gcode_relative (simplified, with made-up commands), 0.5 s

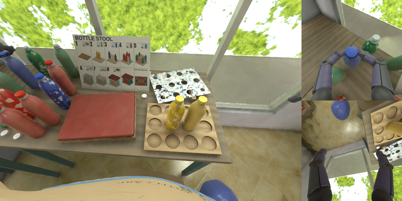R 332 -402 1128, 14 -5 -99, 29 96 0, 126, tips 0 -74 146, 0 74 147. L 515 794 1040, 53 55 -65, 72 -69 0, 24, tips 0 21 146, 0 -20 146. Base. Head 9 53. Camera 93 14 1388, 59 9 -80, 16 -99 0

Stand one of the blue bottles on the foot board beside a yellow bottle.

T1 G91 G1 X-0.3 Y-0.1 Z0.1
T2 G91 G1 X-6.1 Y-43.8 Z93.9 A0.4 B0.0 C-5.2 S9.8
